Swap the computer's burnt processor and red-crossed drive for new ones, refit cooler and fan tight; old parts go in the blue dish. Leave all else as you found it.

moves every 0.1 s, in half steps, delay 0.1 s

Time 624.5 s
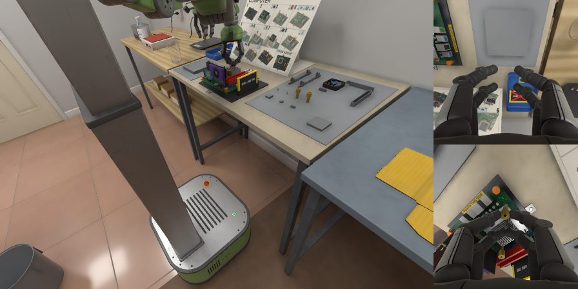C542 R507583476499600500600501492010t518487646i518512646m482505643r482494643e497518399 L476563526500600500443500582028t518522646i518478647m482477647r482522646e444518458

R488498499500566500500
R486498502500596500500
R485498505500608500500
R486498509500610500500
R490498511500610500500
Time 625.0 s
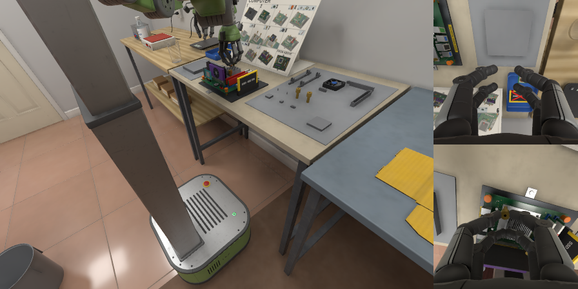C542 R505583477500600500571500429010t518487645i518512646m482505643r482494643e496519400 L476563526500600500443500582028t518522646i518478647m482477647r482522646e444518458

R493496512500610500500
R495496513500610500500
R499498516500610500500
R502498514500612500500
R506496513500612500500
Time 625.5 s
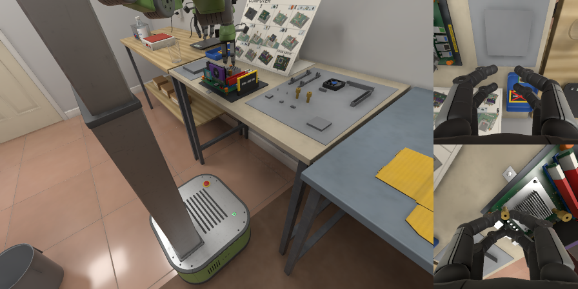C542 R503583481499600500478500402010t518487645i518512646m482505643r482494643e495519404 L476563526500600500443500582028t518522646i518478647m482477647r482522646e444518458

R510496511500610500500
R511498510499610498500
R514498507499610498500
R515496504500610500500
R516496501500610500500
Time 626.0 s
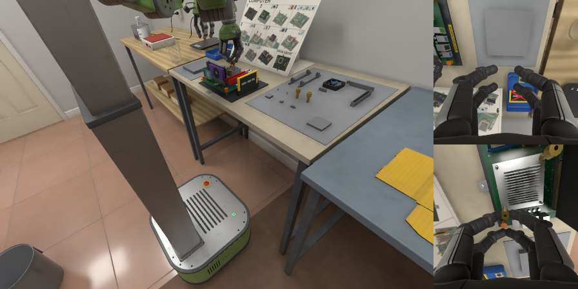C542 R506583484500600500406500467010t518487645i518512646m482505643r482494643e496518407 L476563526500600500443500582028t518522646i518478647m482477647r482522646e444518458

R513498499500586500500
R507496497502544499500
hold
hold
hold
